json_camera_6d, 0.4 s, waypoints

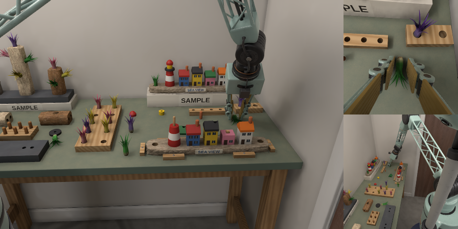R 258 -4 1112, 5 59 80, 100 1 -7, 31. Base. Camera 544, -1 -89 -46
{"arm": {"position": [0.258, -0.004, 1.112], "rotation": [0.054, -0.807, 0.589, 0.997, 0.013, -0.075], "gripper": 0.031}, "base": [0.000, 0.000, 0.000]}

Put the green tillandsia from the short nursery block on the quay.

{"arm": {"position": [0.257, -0.004, 1.114], "rotation": [0.022, -0.795, 0.606, 0.999, 0.002, -0.034], "gripper": 0.031}, "base": [0.000, 0.000, 0.000]}
